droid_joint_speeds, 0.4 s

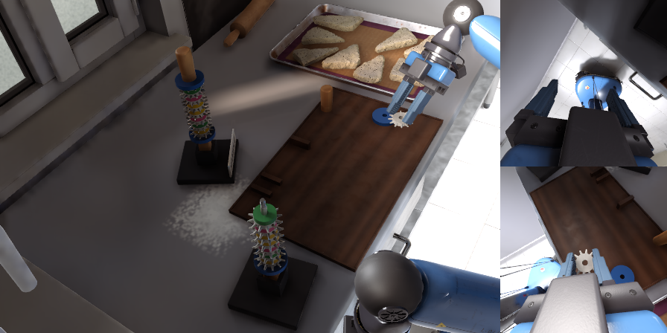R joints 36 -10 121 41 -99 -68, 417 -281 102, 48 46 -75, 69 -73 0, 34. L joints 6 11 104 0 -115 -6, 488 257 82, 0 0 -100, 0 -100 0, 94. Torso joints 789. Base. Camera 550 561 818, 17 -67 -72, -98 -14 -10

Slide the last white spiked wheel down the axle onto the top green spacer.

[-0.79, 0.10, 0.25, -0.30, 0.24, 0.86, 0.75, 0.01, 0.00, 0.00, 0.00, 0.00, 0.00, 0.00, 0.000, 0.000, 0.000, 0.000]
